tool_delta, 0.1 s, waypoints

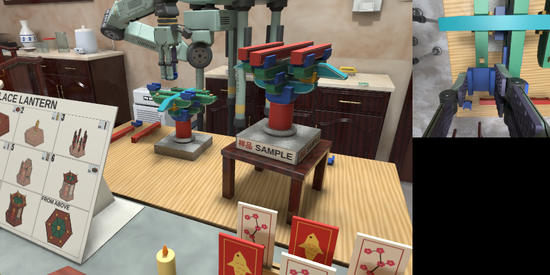R -124 172 975, 0 100 1, -45 1 -89, 33. Base. Camera 421, -1 39 92, 100 2 0

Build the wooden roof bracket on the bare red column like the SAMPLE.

R499500509500500499491 B500500500
